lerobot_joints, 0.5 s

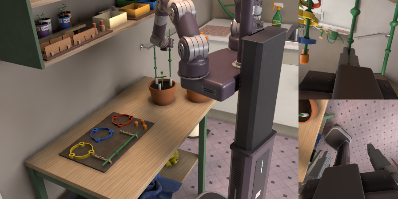R joints 72 -6 24 133 0 29 -36, 131 -406 401, 0 0 -100, -58 -82 0, 94. L joints -25 40 30 82 126 46 24, 529 -171 374, 39 -82 -42, 90 43 1, 6. Torso joints 925. Base. Camera -712 1148 977, 65 -59 -47, -69 -72 -6
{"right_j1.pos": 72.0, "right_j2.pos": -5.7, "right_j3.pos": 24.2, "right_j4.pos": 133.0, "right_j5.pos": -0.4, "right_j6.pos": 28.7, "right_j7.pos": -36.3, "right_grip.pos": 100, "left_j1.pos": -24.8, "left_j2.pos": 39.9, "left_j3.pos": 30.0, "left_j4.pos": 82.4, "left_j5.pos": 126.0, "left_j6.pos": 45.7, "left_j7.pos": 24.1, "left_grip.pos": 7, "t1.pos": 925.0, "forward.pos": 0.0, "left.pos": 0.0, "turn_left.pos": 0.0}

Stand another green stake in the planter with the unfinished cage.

{"right_j1.pos": 72.0, "right_j2.pos": -5.7, "right_j3.pos": 24.2, "right_j4.pos": 132.9, "right_j5.pos": -0.4, "right_j6.pos": 28.7, "right_j7.pos": -36.3, "right_grip.pos": 100, "left_j1.pos": -24.6, "left_j2.pos": 42.6, "left_j3.pos": 31.1, "left_j4.pos": 80.6, "left_j5.pos": 127.4, "left_j6.pos": 48.0, "left_j7.pos": 22.5, "left_grip.pos": 0, "t1.pos": 925.0, "forward.pos": 0.0, "left.pos": -0.1, "turn_left.pos": 0.0}
